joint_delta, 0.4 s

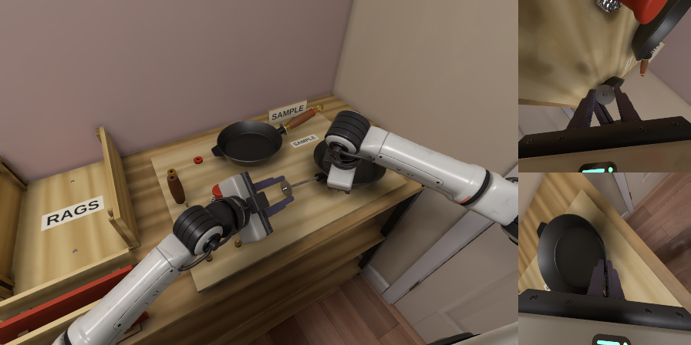R joints 45 47 -52 102 -144 100 168, 506 -359 40, 24 -36 -90, -73 55 -41, 5. L joints 30 7 -56 94 -153 40 144, 501 -182 79, 49 -76 -43, 80 19 57, 42. Torso joints 370. Head -16 46. Camera 147 -21 540, 67 -19 -72, -27 -96 0

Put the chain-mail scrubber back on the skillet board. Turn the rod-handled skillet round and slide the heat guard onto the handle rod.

R502498501492505503496495 L527476497493491575508490 E501500
